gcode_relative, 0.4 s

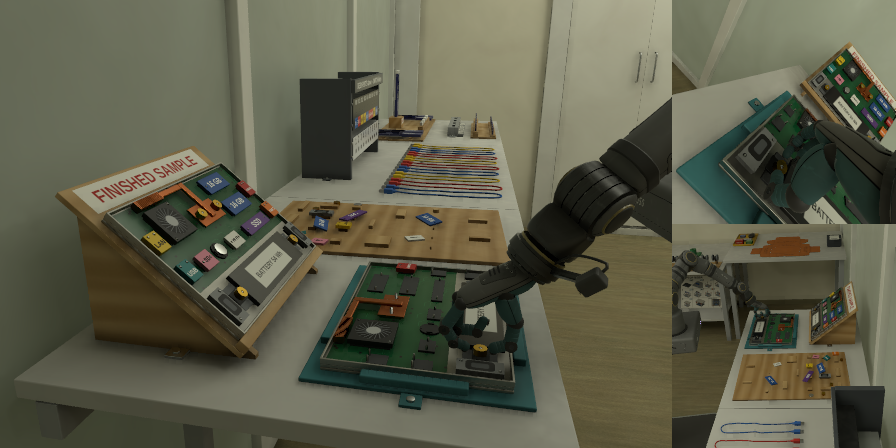R 494 293 783, 0 0 -100, 99 -14 0, 11, tips 15 23 91, 15 56 92, 6 37 62. Base. Camera 622 885 1124, 6 -95 -30, -100 -6 -1

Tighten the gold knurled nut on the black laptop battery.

G91 G1 X-0.3 Y0.5 Z-1.6 A0.3 B0.0 C23.9 S10.8
